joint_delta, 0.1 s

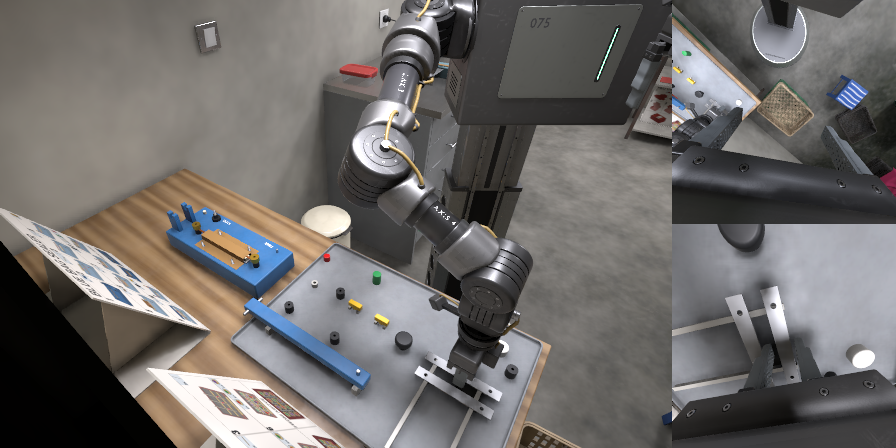R joints 73 21 -105 78 -66 -11 91, 527 -185 26, 0 0 -100, -83 56 0, 30. L joints 136 20 -87 140 -64 41 -140, 296 112 466, 0 0 -100, 0 100 0, 110. Torso joints 890. Camera 922 -393 714, -77 -5 -64, -5 100 -2

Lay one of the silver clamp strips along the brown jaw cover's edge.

R498500499498503498498500
